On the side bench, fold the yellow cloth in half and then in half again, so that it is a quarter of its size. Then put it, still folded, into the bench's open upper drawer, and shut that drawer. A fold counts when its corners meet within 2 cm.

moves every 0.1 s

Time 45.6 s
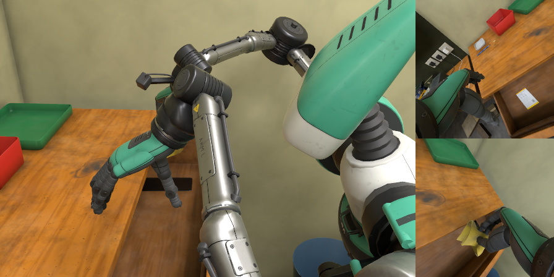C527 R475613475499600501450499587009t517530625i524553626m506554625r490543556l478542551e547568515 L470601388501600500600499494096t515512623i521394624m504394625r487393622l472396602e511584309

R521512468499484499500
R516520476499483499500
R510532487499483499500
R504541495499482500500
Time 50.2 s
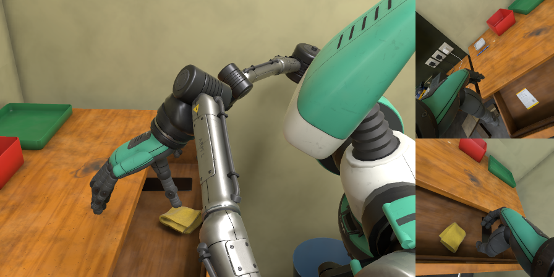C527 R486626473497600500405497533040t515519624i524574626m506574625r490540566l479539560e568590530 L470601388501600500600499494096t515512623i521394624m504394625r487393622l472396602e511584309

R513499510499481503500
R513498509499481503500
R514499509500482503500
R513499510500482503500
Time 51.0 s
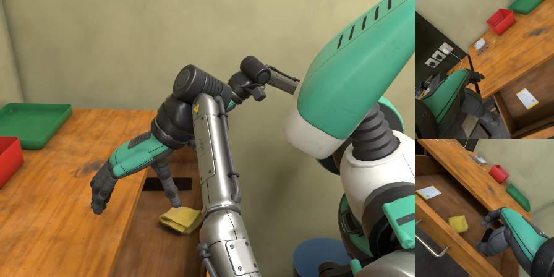C527 R496625481489599494403488478040t515519624i524574626m506574625r490540566l479539560e590621528 L470601388501600500600499494096t515512623i521394624m504394625r487393622l472396602e511584309

R513500509500482503500
R513499510500482503500
R515499511500481503500
R517500511499481503500
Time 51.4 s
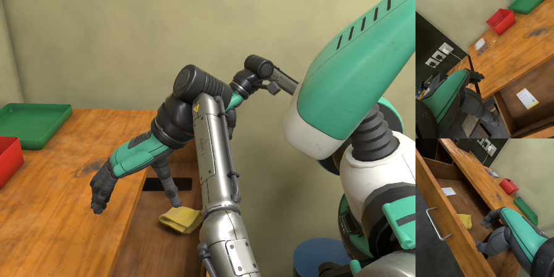C527 R502625485486599490413483453040t515519624i524574626m506574625r490540566l479539560e595629524 L470601388501600500600499494096t515512623i521394624m504394625r487393622l472396602e511584309

R519502510499481502500
R520503508500482503500
R520505506498485504500
R522507504496489505500
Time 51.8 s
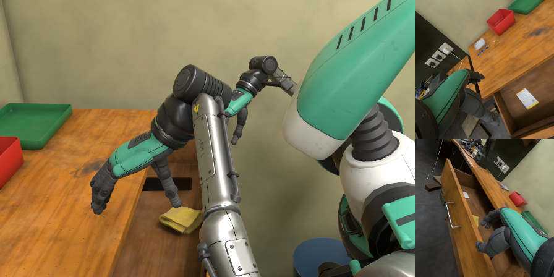C527 R510627489484598485429478433040t515519624i524574626m506574625r490540566l479539560e599637520 L470601388501600500600499494096t515512623i521394624m504394625r487393622l472396602e511584309

R528511503493494507500e523530470
R533516501491498509500
R532524499491500509500
R525529499491500508500
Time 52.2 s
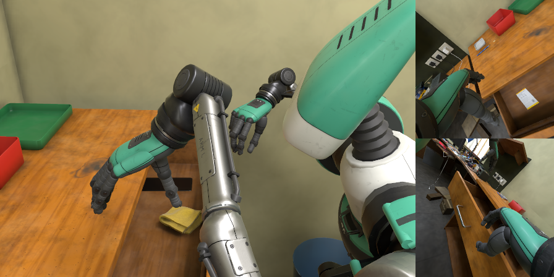C527 R522633489472592473437461433040t515519624i524574626m506574625r490540566l479539560e610652502 L470601388501600500600499494096t515512623i521394624m504394625r487393622l472396602e511584309

R513533500491500507500
R503534501492500507500
R494527502494502505500
R487517502496504504500
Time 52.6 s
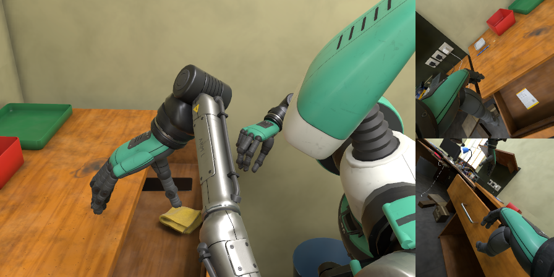C527 R525646489464585463441448438040t515519624i524574626m506574625r490540566l479539560e615660485 L470601388501600500600499494096t515512623i521394624m504394625r487393622l472396602e511584309

R481508502497505503500
R477503502497506503500
R473500502498509503500
R469499502498513504500
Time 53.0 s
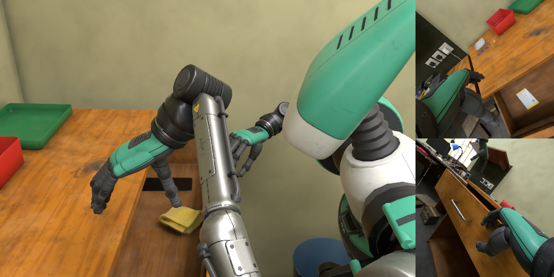C527 R515649489456582463438442447039t515519624i524574626m507572625r490540566l479539560e611663484 L470601388501600500600499494096t515512623i521394624m504394625r487393622l472396602e511584309

R466499502498516504500
R464499502498518504500
R463500502498518505500m499504501
R463500502498518505500m498504501
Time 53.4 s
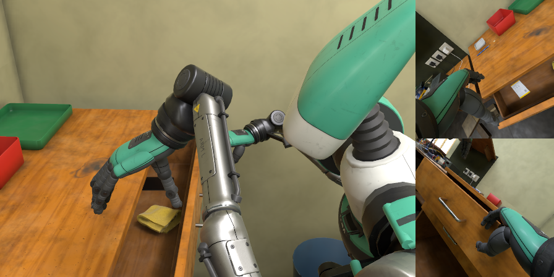C527 R501649490445578471432438462039t515519624i524574626m507572625r490540566l479539560e607666480 L470601388501600500600499494096t515512623i521394624m504394625r487393622l472396602e511584309

R463500502498518504500m498505501
R463499502498517504500m498505501
R463499502498517505500m499506501e488505498
R464500502498517505500e487505498
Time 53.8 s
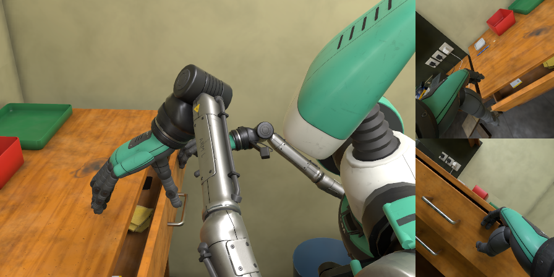C527 R483649491434573485429432483039t515519624i524574626m506572625r490540566l479539560e601669478 L470601388501600500600499494096t515512623i521394624m504394625r487393622l472396602e511584309

R470500501499514504500e484506494
R477500501499510502500m499506502e485505496
R482499501e488502505
R485500502m499506501e490500510
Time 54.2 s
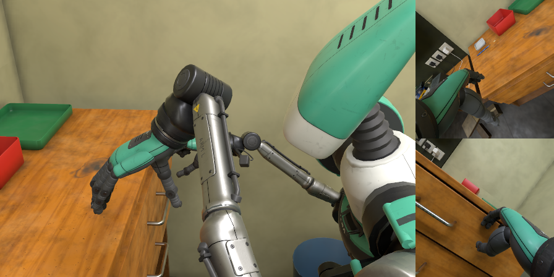C527 R473648492430571494429429494040t515519624i524574626m506574626r490540566l479539560e595671478 L470601388501600500600499494096t515512623i521394624m504394625r487393622l472396602e511584309

R486501502e490500509
R488500501m500505500e489501505
R491502501e492502502
R493503501500500499500m500511502e494501502
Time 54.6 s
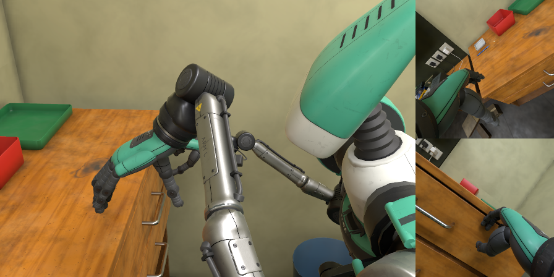C527 R469648492429570495430428494037t515519624i524574626m506568623r490540566l479539560e592671480 L471601388500600500600500494096t515512623i521394624m504394625r487393622l472396602e511584309

Rm500514503
R495504501m500516504
R497504501t500499500i500503500m500519504
R507500503500496496500t500493500i500510500m500527503
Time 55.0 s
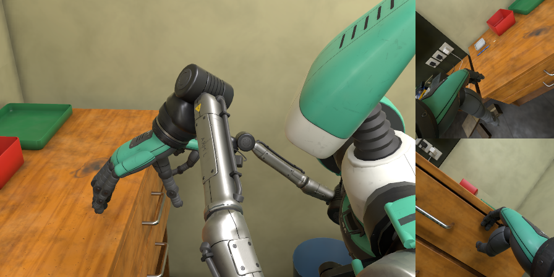C527 R469648492428569495431428495037t515519624i524574625m506568624r490540566l479539560e593671480 L470601388501600500600499494096t515512623i521394624m504394625r487393622l472396602e511584309

R518494506501492493500t500488500i500514499m499535500
R527488506502490493500t500484500i500516500m499538496
R531486505501490493500t500483500i500515500m499535493
R533487505501490493500t500483499i500514500m500513498
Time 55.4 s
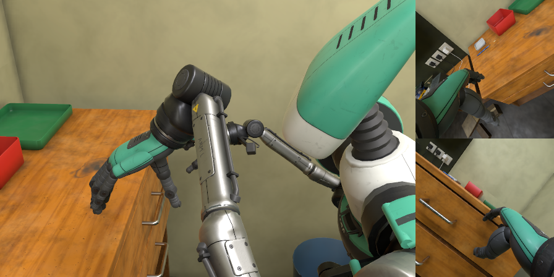C527 R479644494435575488427434485086t515502624i524593626m505612622r490540566l479539560e599666488 L470601388501600500600499494096t515512623i521394624m504394625r487393622l472396602e511584309

R531489506501490494500t500486499i500510500m501497503 L500500500
R521493503501492496500i500506500m501491504
R509497501i500504499m501493502
hold
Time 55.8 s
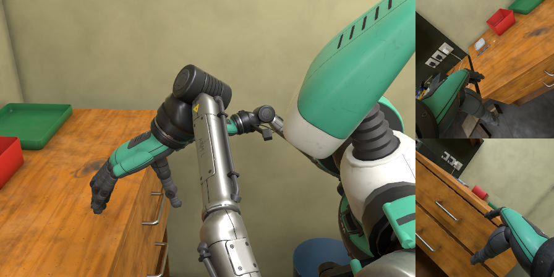C527 R488641496440578483425438478096t515488623i524604625m506608625r490540566l479539560e603662492 L470601388501600500600499494096t515512623i521394624m504394625r487393622l472396602e511584309

hold
hold
L501499500
hold
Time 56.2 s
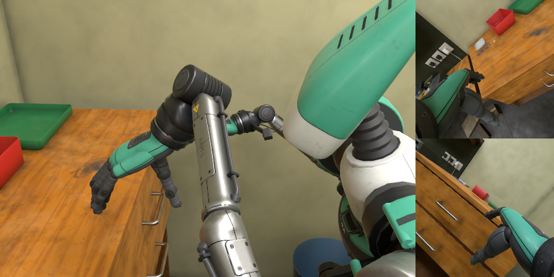C527 R488641496441579482425438477096t515488623i524606624m507607625r490540566l479539560e603662492 L470601388501600500600499494096t515512623i521394624m504394625r487393622l472396602e511584309

hold
hold
hold
hold
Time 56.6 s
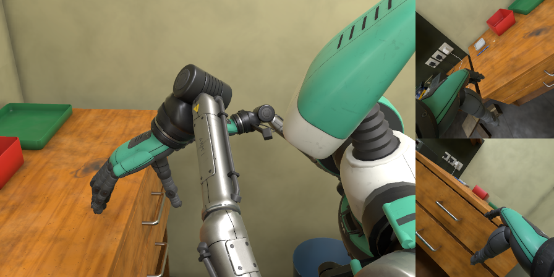C527 R488641496441579482425438477096t515488623i524606624m507607625r490540566l479539560e603662492 L470601388501600500600499494096t515512623i521394624m504394625r487393622l472396602e511584309

done
